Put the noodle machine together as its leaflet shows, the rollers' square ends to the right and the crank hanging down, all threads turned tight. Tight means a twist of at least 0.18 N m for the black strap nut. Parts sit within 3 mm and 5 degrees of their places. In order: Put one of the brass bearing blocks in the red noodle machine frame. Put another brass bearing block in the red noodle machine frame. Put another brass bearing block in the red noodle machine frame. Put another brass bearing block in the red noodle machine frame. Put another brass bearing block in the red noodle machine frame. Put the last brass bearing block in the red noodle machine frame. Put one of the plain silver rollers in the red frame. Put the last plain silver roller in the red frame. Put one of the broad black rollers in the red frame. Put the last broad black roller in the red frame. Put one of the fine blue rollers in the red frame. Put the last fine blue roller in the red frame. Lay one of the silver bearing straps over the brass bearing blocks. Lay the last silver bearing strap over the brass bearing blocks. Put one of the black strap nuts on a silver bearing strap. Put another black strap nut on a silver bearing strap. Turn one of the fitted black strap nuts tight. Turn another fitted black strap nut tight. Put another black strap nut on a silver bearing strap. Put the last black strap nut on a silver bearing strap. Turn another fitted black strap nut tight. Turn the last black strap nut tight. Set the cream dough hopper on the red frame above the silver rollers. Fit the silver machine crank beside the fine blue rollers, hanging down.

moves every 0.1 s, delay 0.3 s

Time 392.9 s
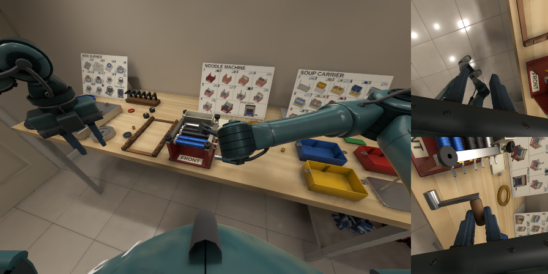C543 R520583335520565573517424563017e580532307 L422569314500600500572500569036e372528261 E500542

Re495496500
hold
hold
R509500499e507492497 L500500500500500500464
R519500499501500500500e515486494
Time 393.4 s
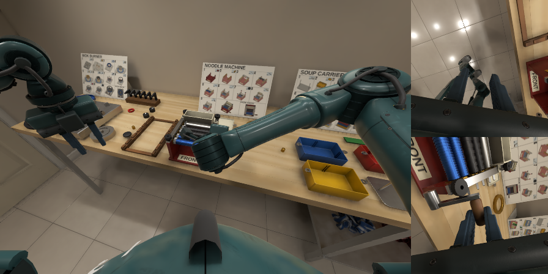C543 R514584337521560577516420558017e572528308 L422569314500600500572500569036e371528261 E500542

R526501500e523489492
R526502504
R521503512
R515505518501499500500
R510506521
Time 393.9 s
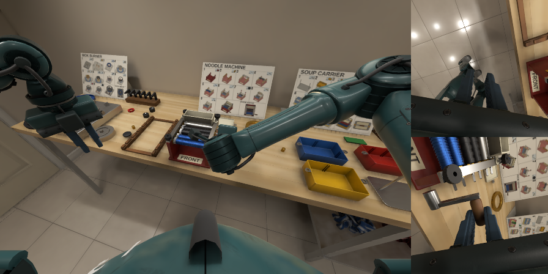C543 R521584336520559578516420557017e578524306 L422569314500600500572500569016e371528261 E500542

R506507520500500501500
R501505515
R498502510500500500500
hold
R499500501
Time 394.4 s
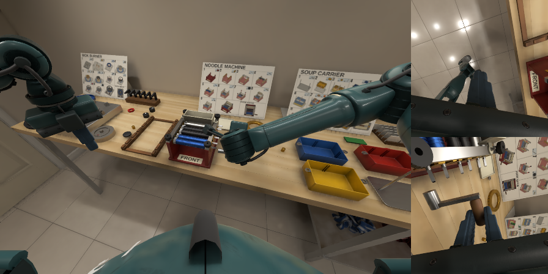C543 R528586345520559578516419557017e587525303 L422569314500600500572500569000e371528261 E500542

hold
hold
R499500500
R497500500
R496500501
R495499501
